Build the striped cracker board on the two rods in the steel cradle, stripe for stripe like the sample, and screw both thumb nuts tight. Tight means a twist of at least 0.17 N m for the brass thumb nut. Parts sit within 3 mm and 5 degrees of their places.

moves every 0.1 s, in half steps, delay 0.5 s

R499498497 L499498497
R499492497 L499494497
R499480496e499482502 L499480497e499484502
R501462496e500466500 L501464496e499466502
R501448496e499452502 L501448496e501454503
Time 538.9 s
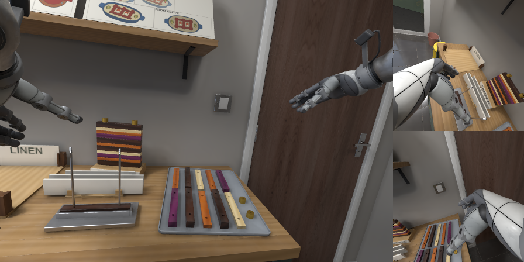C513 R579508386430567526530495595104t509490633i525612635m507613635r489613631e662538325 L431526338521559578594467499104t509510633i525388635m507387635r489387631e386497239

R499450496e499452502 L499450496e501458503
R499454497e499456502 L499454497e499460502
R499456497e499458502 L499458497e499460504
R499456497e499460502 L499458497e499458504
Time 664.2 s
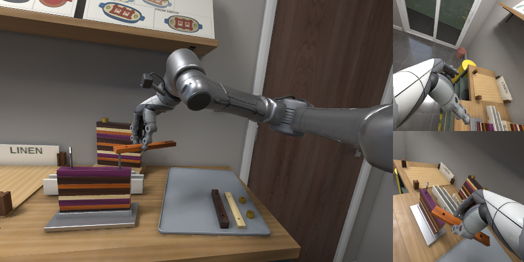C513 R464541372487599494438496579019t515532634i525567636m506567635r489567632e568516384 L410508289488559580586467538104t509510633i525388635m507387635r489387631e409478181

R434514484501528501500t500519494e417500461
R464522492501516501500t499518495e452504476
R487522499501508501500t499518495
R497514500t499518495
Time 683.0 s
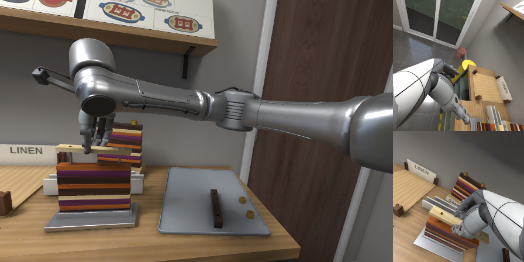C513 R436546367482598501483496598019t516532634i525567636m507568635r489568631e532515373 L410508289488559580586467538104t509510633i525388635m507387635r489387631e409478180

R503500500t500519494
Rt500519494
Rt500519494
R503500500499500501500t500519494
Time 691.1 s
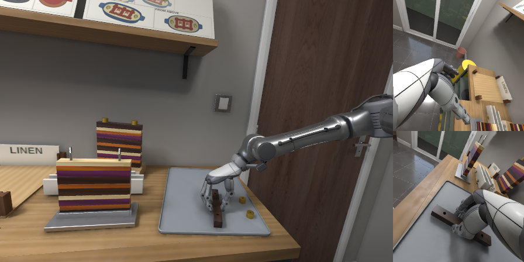C513 R527592382500599488400500501019t516532634i525567635m506568635r489567632e631508369 L411508290488559580586467538104t509510633i525388635m507387635r489387631e409478181

R417434482501530501500t500515496
R414432482501528501500t500515496
R413432481500530503500t500516495i499491497r500498499
R413432481500534503500t500516495e414534539
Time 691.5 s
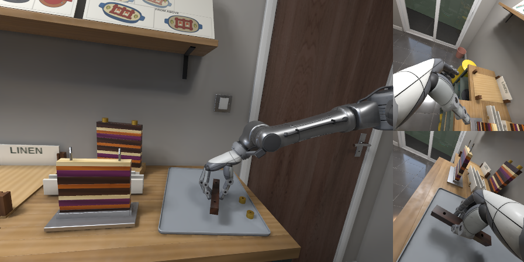C513 R524582382498599487401500514019t516532634i525567636m506568635r489567632e632504368 L411508289488559580586467538104t509510633i525388635m507387635r489387631e409478181

R414432482500538503500t500516495e399532538
R413432481503538503500t500516495e387528536
R413432481503538503500t500516495i499490497
R414432479500538503500t500517495
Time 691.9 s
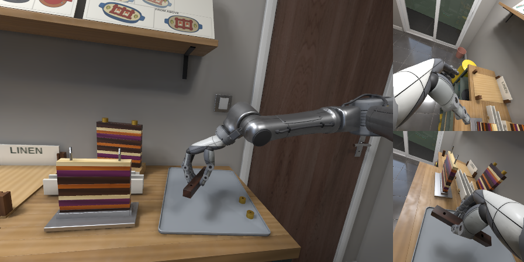C513 R506568379494599489407499536019t515532634i524567636m506568635r489567631e624510373 L410508290488559580586467538104t509510633i525388635m507387635r489387631e409478181

R413434481500536503500t500517495
R411438480501534501500t500517495
R408446480501536501500t500517495
R405454480501538501500t500517495
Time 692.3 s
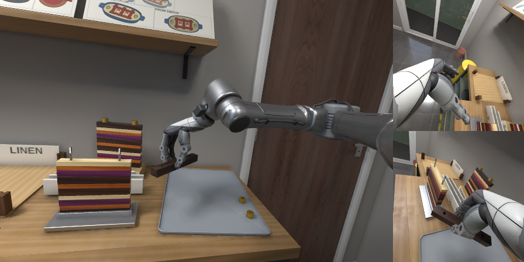C513 R488555376490599491420497559019t516532634i524567636m506568635r489567631e605517381 L411508290488559580586467538104t509510633i525388635m507387635r489387631e409478181

R407468481501538501500t500517495
R408478480501538501500t500517495
R405492480501536501500t500517495e373486459
R405502480501534501500t500517495e383476454
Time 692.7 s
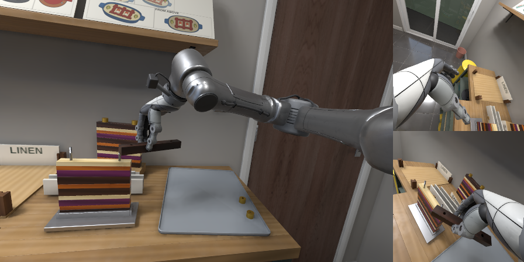C513 R466540372486599495441496580019t516532634i525567636m506568635r489567631e570516384 L410508290488559580586467538104t509510633i525388635m507387635r489387631e409479181

R430514486501526501500t499516495e419474465
R461524492501516501500t499516495e456486480
R486520498t499516495e481500491
R497512500499504501500t499517495e488508495
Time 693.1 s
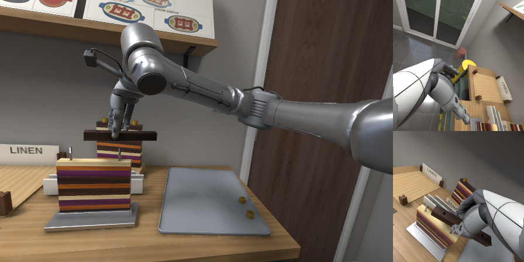C513 R449535369484599498462495592019t516532634i525567636m506568635r489567631e549514380 L410508289488559580586467538104t509510633i525388635m507387635r489387631e409479181

R500506500t499517495
R500504500t499517495
R500502500t499517495
Rt499517495
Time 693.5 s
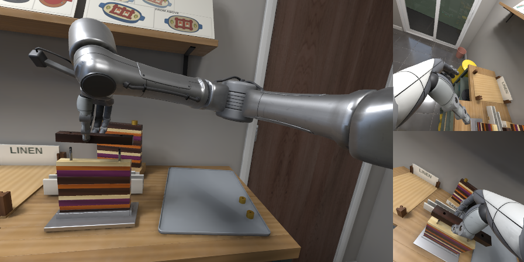C513 R435539366484599502477494597019t516532634i525567636m506568635r489567631e532509373 L410508289488559580586467538104t509510633i525388635m507387635r489387631e409478181

R503498500501500501500t499516495
Rt499516495
Rt499516495
Rt499517495
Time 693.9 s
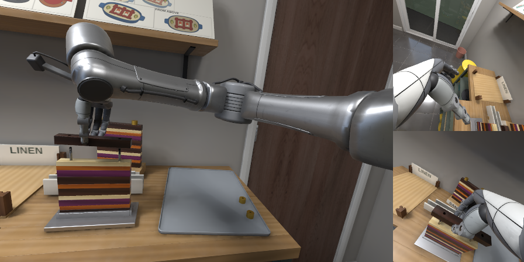C513 R435540366483599501478495598019t516532634i525567636m506568635r489567631e531510372 L410508289488559580586467538104t509510633i525388635m507387635r489387631e409478180

Rt499517495
Rt499517495
R506498500t498517495
R507498501t498516495
Rt498516495
Rt498516495
Rt498517495
Rt498517495
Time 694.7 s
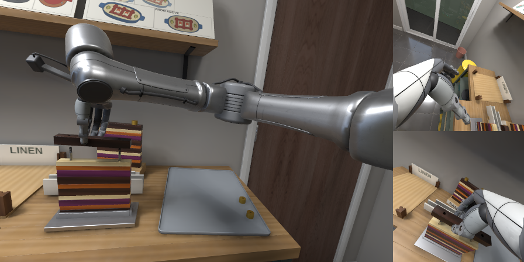C513 R435540366483599502478494597019t516532634i525567636m506568635r489567631e531510372 L410508289488559580586467538104t509510633i525388635m507387635r489387631e409478180

R503500500t498517495
R503504500t498516495
R503508500497500500500t498516495
R503508500t498516495
R503508500t498516495
R503508500t498517495
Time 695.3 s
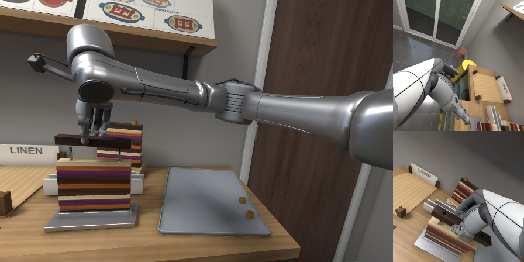C513 R435540366483598502478494597019t516532634i525567636m506568635r489567631e531510373 L410508289488559580586467538104t509510633i525388635m507387635r489387631e409478180

R504508498t498517495
R504508498500502500500t498516495
R506510500500504500500t497516495
R504510501t497516495
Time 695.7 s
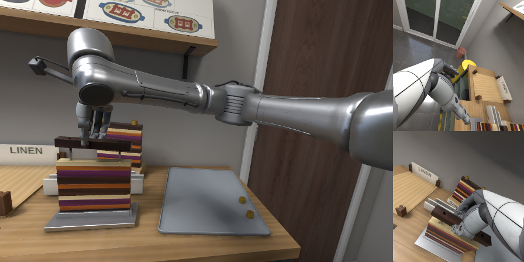C513 R435542366483599501478496598019t516532634i525567636m506568635r489567631e531512373 L410508289488559580586467538104t509510633i525388635m507387635r489387631e409478180

R503508500500498500500t497516495
R503506500500496500500t497516495
R504508498500496500500t497516495
R506508500t497516495
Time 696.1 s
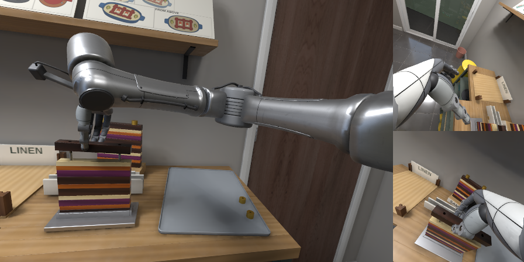C513 R435544366483599501480496598019t516532634i525567636m506568635r489567631e531513373 L410508289488559580586467538104t509510633i525388635m507387635r489387631e409478180

R503506500t497516495
R503502500t497516495m500496498
Rt497516495
Rt497516495
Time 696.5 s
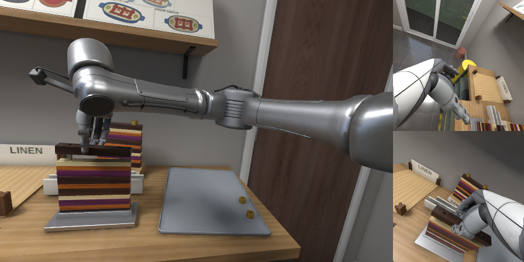C513 R435547366483599501478496597019t516532634i525567636m506568635r489567631e532514373 L410508289488559580586467538104t509510633i525388635m507387635r489387631e409478180

Rt497517495
R503500500t497517495i499489497
R501504501500500497500t497517495
R501508501498500496500t497517495
